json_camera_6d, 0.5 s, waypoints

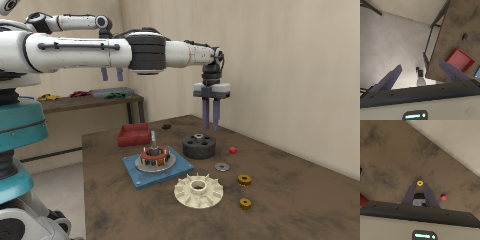R 121 27 712, 4 96 29, 79 14 -60, 28. L -348 -214 947, 5 96 29, 78 15 -61, 128. Base. Camera 292, -5 -96 -29
{"right": {"position": [0.121, 0.027, 0.712], "rotation": [0.613, -0.254, 0.748, 0.789, 0.144, -0.597], "gripper": 0.028}, "left": {"position": [-0.348, -0.214, 0.947], "rotation": [0.626, -0.254, 0.737, 0.778, 0.145, -0.611], "gripper": 0.128}, "base": [0.000, 0.000, 0.000]}

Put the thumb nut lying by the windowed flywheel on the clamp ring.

{"right": {"position": [0.123, 0.064, 0.723], "rotation": [0.607, -0.261, 0.750, 0.793, 0.139, -0.593], "gripper": 0.028}, "left": {"position": [-0.348, -0.214, 0.947], "rotation": [0.626, -0.254, 0.737, 0.778, 0.145, -0.611], "gripper": 0.128}, "base": [0.000, 0.000, 0.000]}
